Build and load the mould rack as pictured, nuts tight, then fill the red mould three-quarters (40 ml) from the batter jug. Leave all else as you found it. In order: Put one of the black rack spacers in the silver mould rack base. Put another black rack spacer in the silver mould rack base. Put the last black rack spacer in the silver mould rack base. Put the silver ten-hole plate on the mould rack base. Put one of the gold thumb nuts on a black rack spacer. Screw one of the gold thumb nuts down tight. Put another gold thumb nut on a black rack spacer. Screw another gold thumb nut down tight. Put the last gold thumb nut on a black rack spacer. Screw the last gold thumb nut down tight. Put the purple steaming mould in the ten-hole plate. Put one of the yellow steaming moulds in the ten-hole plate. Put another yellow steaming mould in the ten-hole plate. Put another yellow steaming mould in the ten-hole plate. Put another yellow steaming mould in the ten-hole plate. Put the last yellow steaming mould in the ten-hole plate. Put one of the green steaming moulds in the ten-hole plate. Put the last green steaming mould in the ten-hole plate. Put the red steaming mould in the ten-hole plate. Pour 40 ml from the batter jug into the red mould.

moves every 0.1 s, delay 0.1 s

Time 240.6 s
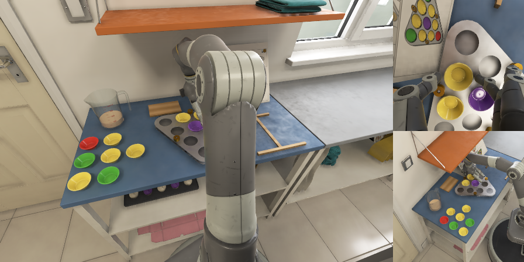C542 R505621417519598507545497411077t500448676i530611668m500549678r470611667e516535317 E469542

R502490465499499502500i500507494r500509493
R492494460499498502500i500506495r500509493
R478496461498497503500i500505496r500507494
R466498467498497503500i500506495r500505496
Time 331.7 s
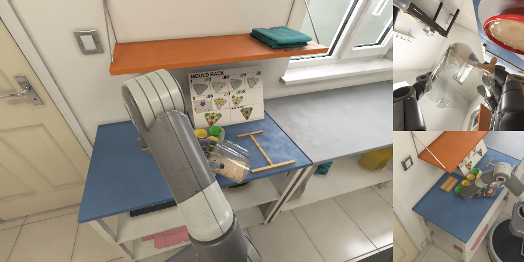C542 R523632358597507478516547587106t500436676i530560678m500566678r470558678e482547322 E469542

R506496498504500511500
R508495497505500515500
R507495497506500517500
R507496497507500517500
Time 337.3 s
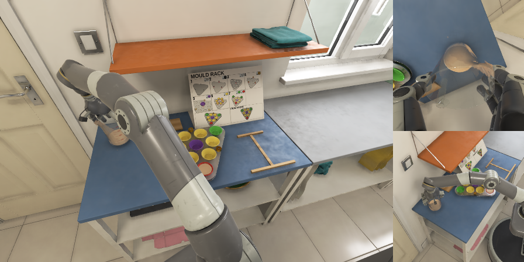C542 R401635412510597523408500540106t500436676i530560678m500566678r470558678e471563333 E469542

hold
hold
R500500500t500528499i500482499m500483500r500482499
Rt500513500i500492500m500492500r500492500
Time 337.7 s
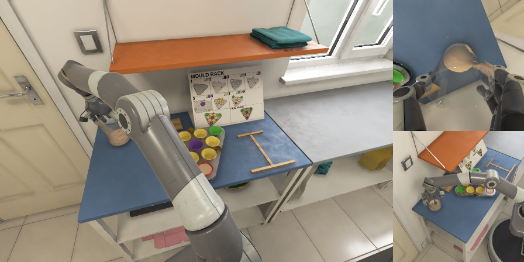C542 R401636412509597523408499540106t500436676i530560678m500566678r470558678e471563333 E469542

Rt500499500i500501500m500501500r500501500
Rt500498500i500502500m500502500r500502500
Rt500498500i500503500m500503500r500503500
Rt500497500i500504500m500504500r500504500
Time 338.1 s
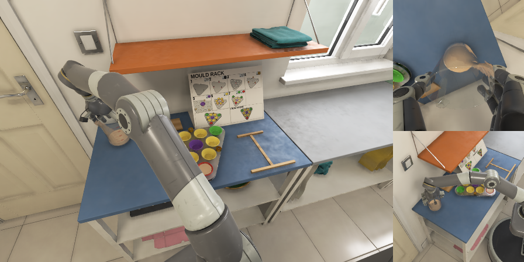C542 R401636412509597523408499540111t500433675i530562678m500568678r470560678e471563333 E469542

Rt500491500i500510500m500509500r500513500
Rt500485500i500515500m500513500r500517500
Rt500485500m500509500
Rt500491500m500502500
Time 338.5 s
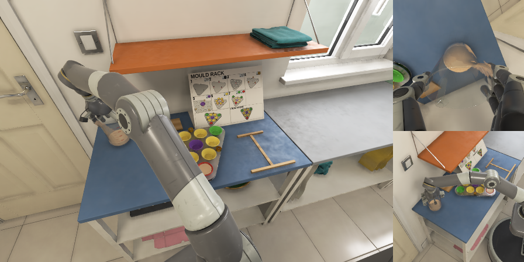C542 R401636412509597523408499540127t500426675i530571678m500576678r470571678e471563333 E469542

Rt500498501
Rt500502501
R500499500t500502500
R499493498
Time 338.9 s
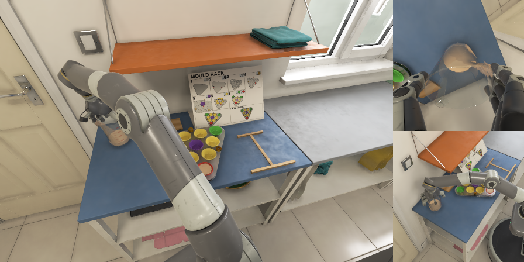C542 R401636412509597523408499540136t500419676i530578678m500578678r470578678e471563333 E469542

R499484496
R498476494
R497472493
R499472492
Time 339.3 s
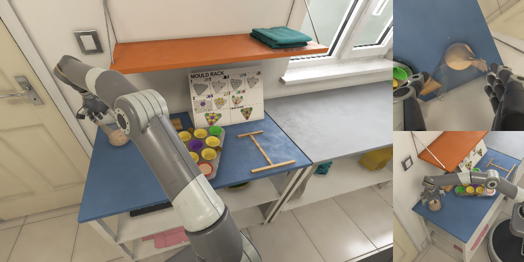C542 R401630411509597523408499540136t500419676i530578678m500578678r470578678e470562332 E469542

R501474490
R510477482
R520481472
R528482466
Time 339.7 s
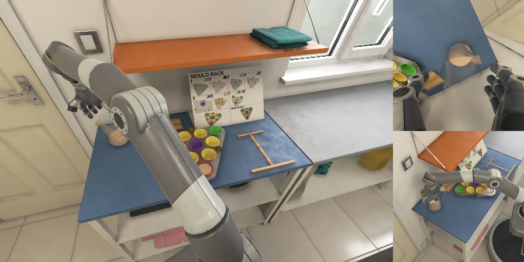C542 R404617404509597523408499540136t500419676i530578678m500578678r470578678e476552324 E469542

R529483464e535464473
R528484465
R528485466
R523488472
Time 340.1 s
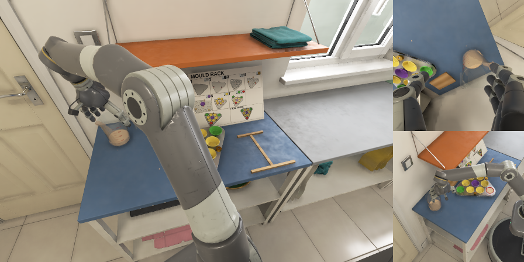C542 R416610389509597524408499539136t500419676i530578678m500578678r470578678e491537311 E469542

R516491480
R508495490
hold
R500500500
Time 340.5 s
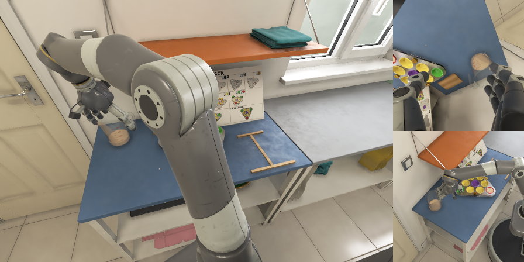C542 R422607382509597524408499539136t500419676i530578678m500578678r470578678e495534306 E469542

hold
hold
hold
hold
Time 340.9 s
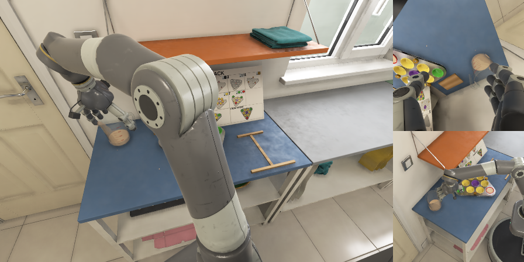C542 R422607381509597523408499540136t500419676i530578678m500578678r470578678e495534307 E469542

hold
hold
hold
hold
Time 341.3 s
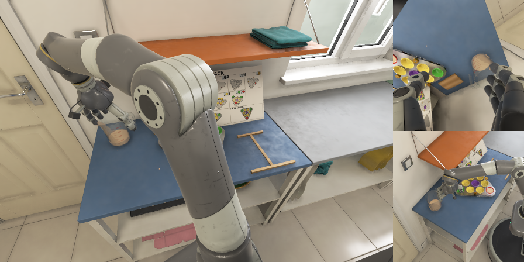C542 R422607382509597523408499540136t500419676i530578678m500578678r470578678e495534307 E469542

hold
hold
hold
hold
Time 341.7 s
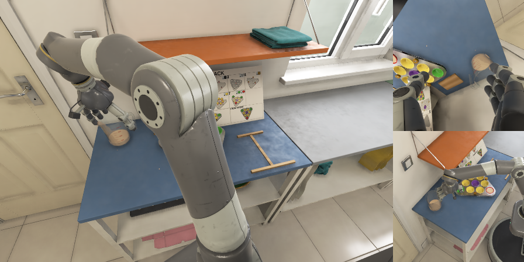C542 R422607382509597523408499540136t500419676i530578678m500578678r470578678e495534307 E469542

hold
hold
hold
hold
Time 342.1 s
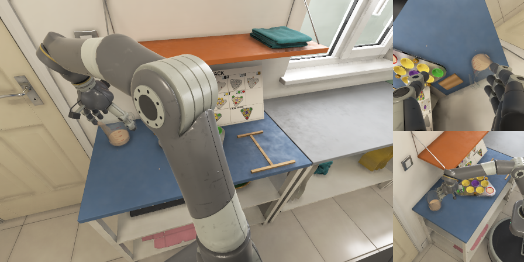C542 R422607382509597523408499540136t500419676i530578678m500578678r470578678e495534307 E469542

done
